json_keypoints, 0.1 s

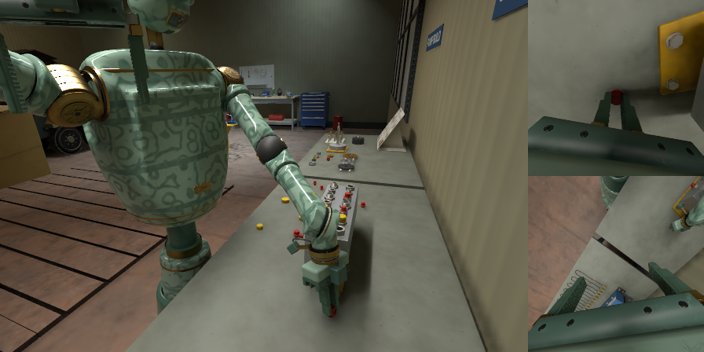R 382 -333 1383, 0 0 -100, 42 91 0, 110. L 546 10 887, 19 -7 -98, 25 97 -2, 18. Base. Camera 732 -460 1395, -58 74 -34, 80 60 -4
{"right": {"points": [382.2, -332.9, 1502.5, 355.1, -391.7, 1382.4, 409.9, -273.9, 1382.7]}, "left": {"points": [523.0, 19.0, 1004.1, 551.0, 28.4, 886.2, 541.5, -8.2, 887.2]}, "base": [0.0, 0.0, 0.000]}

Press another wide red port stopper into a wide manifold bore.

{"right": {"points": [381.9, -332.5, 1502.7, 354.7, -391.3, 1382.6, 409.6, -273.5, 1382.8]}, "left": {"points": [522.9, 19.7, 1017.1, 548.8, 20.4, 899.5, 543.7, 1.0, 900.0]}}
